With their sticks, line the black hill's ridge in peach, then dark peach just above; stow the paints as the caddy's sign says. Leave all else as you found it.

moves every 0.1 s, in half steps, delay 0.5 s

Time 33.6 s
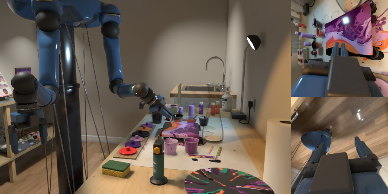C509 R396576447500600500441500419094e384539523 L533575562567567531466566433009e456539613

L490500498499512502500
L492500499497510501500
L492500499498510499500
L492500497499508502500
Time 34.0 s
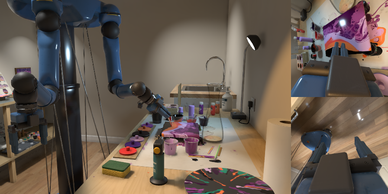C509 R396576447500600500441500419094e384539523 L531575561570568522458564436009e452541618

L492500497499506502500
L492500497497506501500
L492500497497506501500
L493498495497504503500
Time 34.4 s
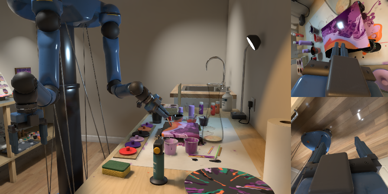C509 R396576447500600500441500419094e384539523 L529575561571568517453564439009e451541621

L495498496497504503500
L496500499
L494500498
L495500496
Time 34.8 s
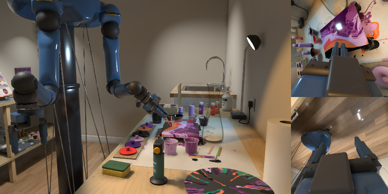C509 R396576447500600500441500419094e384539523 L528575560572568512450564442009e449542624

L497500497
hold
hold
hold
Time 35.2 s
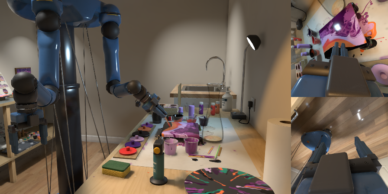C509 R396576447500600500441500419094e384539523 L527575560571569510447562442009e449542625

L498500499
L497500497497500501500
L497500497497498501500
L498500495497496501500
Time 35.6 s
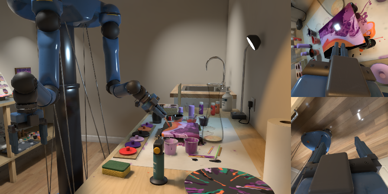C509 R396576447500600500441500419094e384539523 L526575559571570510447562442009e449542625

L498500495497496501500
L498500495499496504500
L498500493499494504500
L498500493497494501500
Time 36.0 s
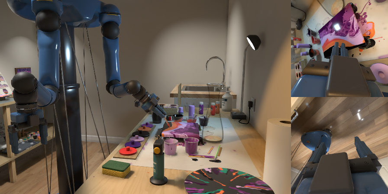C509 R396576447500600500441500419094e384539523 L526575559571570510447562441009e449542625

L498500493497494501500
L498500493497494501500
L500500494497494501500
L500500494497494503500
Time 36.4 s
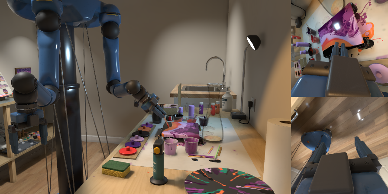C509 R396576447500600500441500419094e384539523 L525575558570570512449561439009e449542623

L501500492497494503500
L500500494497494501500
L500500494
L501500492497498501500
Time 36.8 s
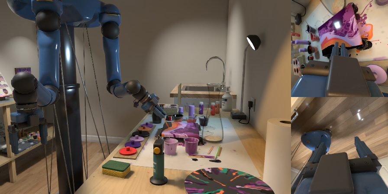C509 R396576447500600500441500419094e384539523 L525574556569570515452560436009e451541620

L499500491
L498500493497500501500
L498500495497502503500
L498500495
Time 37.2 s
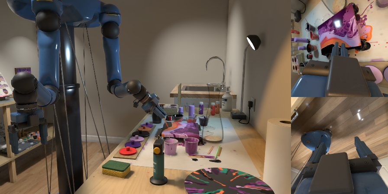C509 R396576447500600500441500419094e384539523 L525574555568571517455560434009e452541618

L497500497497504501500
L495500496497504501500
L495500496
L495500496497502501500
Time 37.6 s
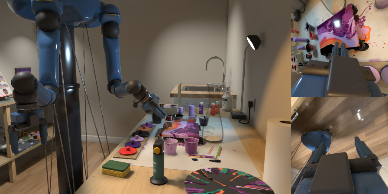C509 R396576447500600500441500419094e384539523 L525574554568572517455559433009e452540616

L495500496
L493500495497502503500
L493500495
L495500496
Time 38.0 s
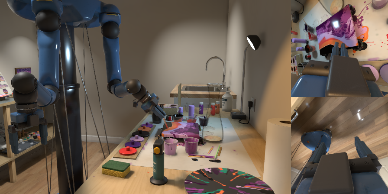C509 R396576447500600500441500419094e384539523 L524574553568572514453558433009e452541617

L495500496
L495500496497500501500
L497500497
L498500495497500503500
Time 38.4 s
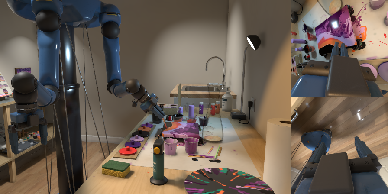C509 R396576447500600500441500419094e384539523 L523574552567573513451557433009e451541617

L498498495
L498496495
L504488495
L511482493
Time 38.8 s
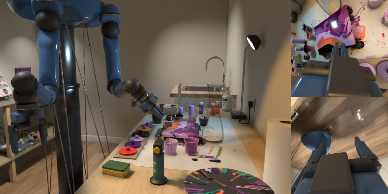C509 R396576447500600500441500419094e384539523 L522574551567573512451556433009e451541617

L508488496
hold
L500498500
hold
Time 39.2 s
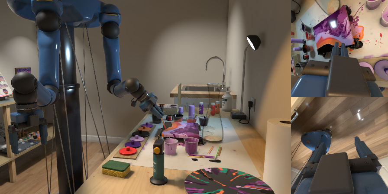C509 R396576447500600500441500419094e384539523 L522572550566574511450554432009e452540616

L501498503
L508490520500498500500
L517480542497496501500
L527480567495496502500
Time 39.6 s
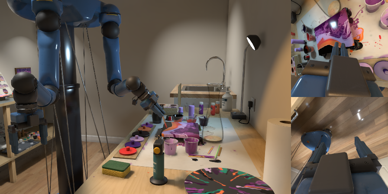C509 R396576447500600500441500419094e384539523 L523571549566574511450554432009e452540615

L535484585494494504500
L538486595494492504500
L538488595494492504500
L539490593492494504500
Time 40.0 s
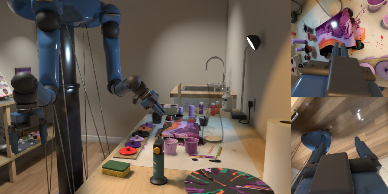C509 R396576447500600500441500419094e384539523 L524569552566574512451554432009e452540616

L537490592492494504500
L537490592492492504500
L536490594492492504500
L538490595492492504500
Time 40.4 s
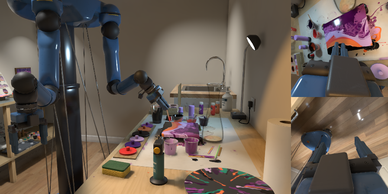C509 R396576447500600500441500419094e384539523 L531566571563577511452549427009e450542625

L538492595494492504500
L536494594494494504500
L534498589492494504500
L528508570495494502500
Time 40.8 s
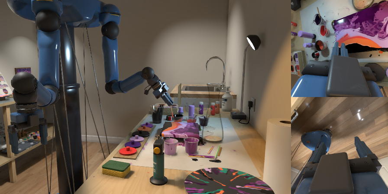C509 R396576447500600500441500419094e384539523 L540564591560580509454542422009e445542632

L519518547497496501500
L508512524
L502504507
hold
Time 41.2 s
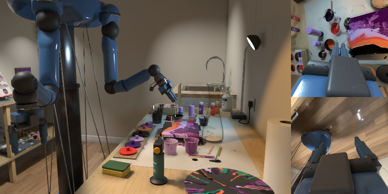C509 R396576447500600500441500419094e384539523 L549563614556583506457535417009e444542633

hold
L502520505
L506540513
L508550518
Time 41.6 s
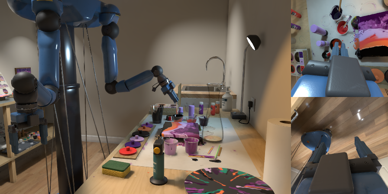C509 R396576447500600500441500419094e384539523 L551565621555583506458534416009e445542633

L508552518
L507550517
L505542515
L502524507
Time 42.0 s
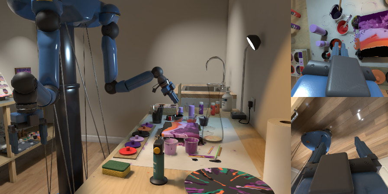C509 R396576447500600500441500419094e384539523 L552568621555583506458534416009e444542633

hold
hold
hold
hold
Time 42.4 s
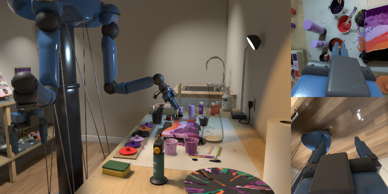C509 R396576447500600500441500419094e384539523 L554579625555583506459534416009e443542633

hold
L498478495
L494456487
L492442480
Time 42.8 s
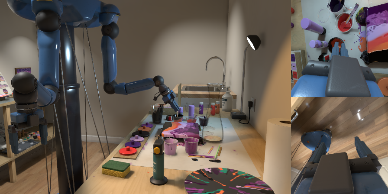C509 R396576447500600500441500419094e384539523 L554581626555583506459534416009e442542633

L490436475
L485442465503500499500
L481454453505502498500
L473472433508504496500
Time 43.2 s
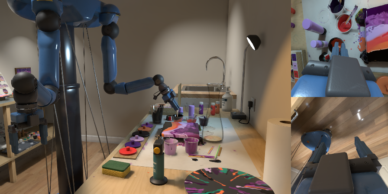C509 R396576447500600500441500419094e384539523 L553578625556583506459534416009e442542633

L467486416510506495500
L463496408512506496500
L462504405513506494500
L464506406513508494500
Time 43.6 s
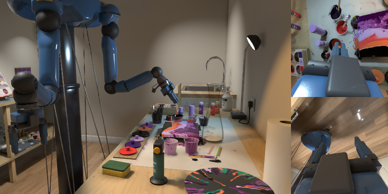C509 R396576447500600500441500419094e384539523 L550565618556582507459536416009e444542633

L463508408513508494500
L460508409513508494500
L460508409513508494500
L460508409513508492500
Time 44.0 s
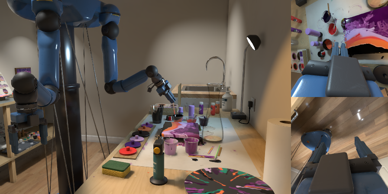C509 R396576447500600500441500419094e384539523 L542563597560579513457546422009e445542633

L461510407512508491500
L459514409512508491500
L461518414511508493500
L466528428508506495500
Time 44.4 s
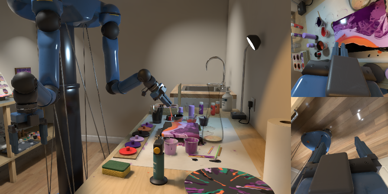C509 R396576447500600500441500419094e384539523 L534564579564575517455554429009e447542630

L477536447506506496500
L487534472503504497500
L495526492
L500518500
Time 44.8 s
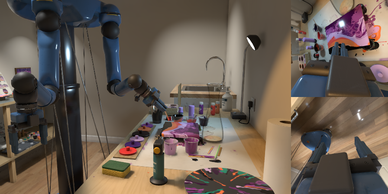C509 R396576447500600500441500419094e384539523 L526567559570568520456564437009e451541620

L499512502
L499506502
L500502500
hold
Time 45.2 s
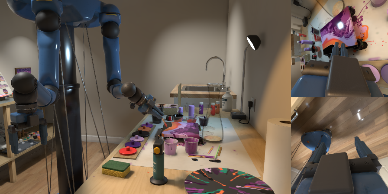C509 R396576447500600500441500419094e384539523 L521574549573565521456568442009e452540613

hold
L498500499
L496500499
L495500496
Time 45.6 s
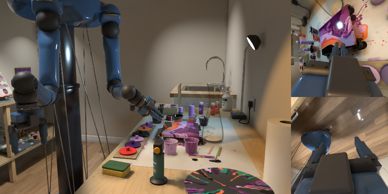C509 R396576447500600500441500419094e384539523 L521576550573565521456568442009e452540613

L495500496497500503500
L496500494
L496500494497498501500
L496500492
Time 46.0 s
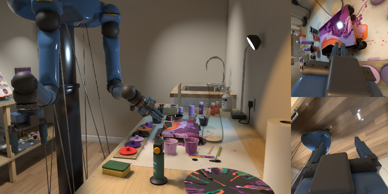C509 R396576447500600500441500419094e384539523 L521576549573565521456568442009e452540613

L498500493499496504500
L500498494497496503500
L500498494497496501500
L498500493497496501500
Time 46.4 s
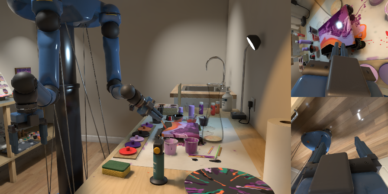C509 R396576447500600500441500419094e384539523 L520576549573565521456568441009e452540612

L498500493497496501500
L500500494497496501500
L500500494497494501500
L500500494497494501500
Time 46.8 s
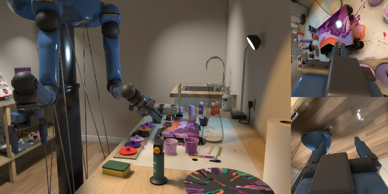C509 R396576447500600500441500419094e384539523 L520576547572566522457567439009e452539610

L499500491497496501500
L499500491497496501500
L500500494497494501500
L499500496497494501500
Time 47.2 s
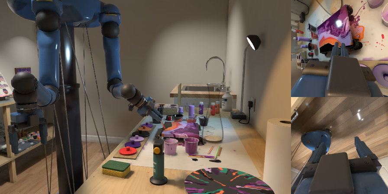C509 R396576447500600500441500419094e384539523 L520575546571567524459566437009e453538608

L500500494497494503500
L500498494497494503500
L500498494497494501500
L500500494500494500500
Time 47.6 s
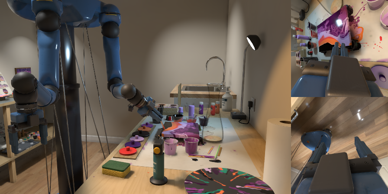C509 R396576447500600500441500419094e384539523 L520575544569567526461565435009e454538605

L500500494499492502500
L501498492497492501500
L502500494497492501500
L500500494497494501500
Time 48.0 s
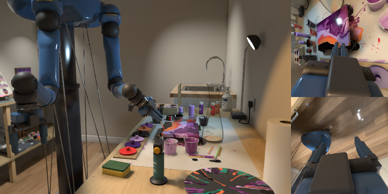C509 R396576447500600500441500419094e384539523 L520575543567568528464564432009e455536603

L500500494497494501500
L503500492497492501500
L503500492497492501500
L503500492497494501500
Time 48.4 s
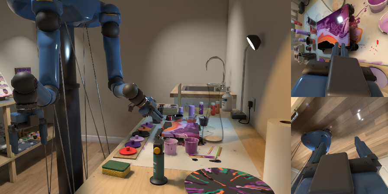C509 R396576447500600500441500419094e384539523 L520575542565569532468564430009e456535599

L502500494497496501500
hold
hold
L500500500
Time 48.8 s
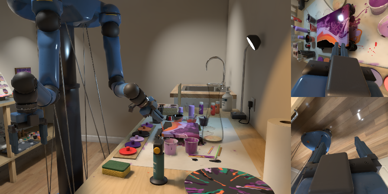C509 R396576447500600500441500419094e384539523 L520575540563569535471563428009e457533596

hold
hold
L501500496498498499500
hold
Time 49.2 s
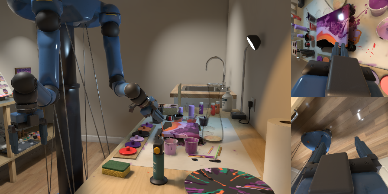C509 R396576447500600500441500419094e384539523 L520575539562570536473562427009e458532594

L500500494496498501500
L499500496497498501500
L500500494497498501500
hold
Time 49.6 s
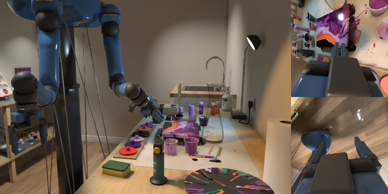C509 R396576447500600500441500419094e384539523 L520575539562570536473562426009e458532594

L500500494
L500500494496498501500
hold
L499500496
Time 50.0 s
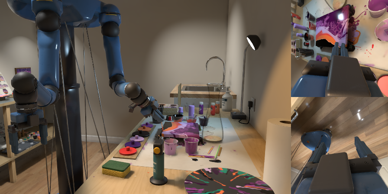C509 R396576447500600500441500419094e384539523 L521575538561570536474561425009e458532593

L499500496
L499500496497502501500
L499500497
L497500497497500501500
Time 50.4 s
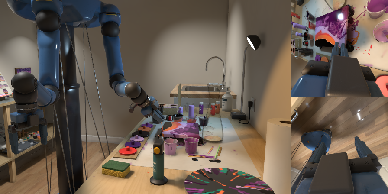C509 R396576447500600500441500419094e384539523 L521574537561570536475560424009e459531592

L498500495
L498500495497500501500
hold
L499500497497500501500
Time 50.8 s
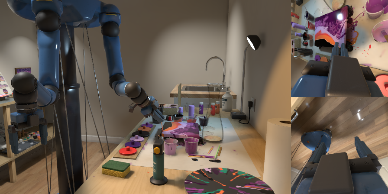C509 R396576447500600500441500419094e384539523 L520574536561571535475560424009e459531591

L498500495
L498500495496498501500
L499500496
L499500496
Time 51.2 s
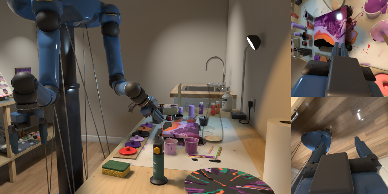C509 R396576447500600500441500419094e384539523 L520574536561571535475559423009e459531591

L499500497497500501500
hold
L500500500
hold
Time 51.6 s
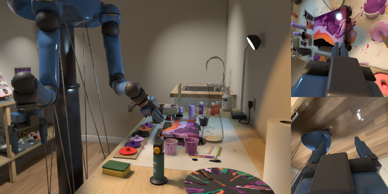C509 R396576447500600500441500419094e384539523 L520574535560572535475558422009e459530590

hold
L501500498
L499500496
L499500496497498501500
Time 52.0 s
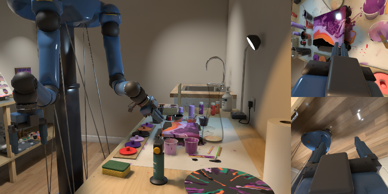C509 R396576447500600500441500419094e384539523 L520574534560572534475558422009e459530590

L499500496
L499500496497498501500
L500498494
L499498496496500501500
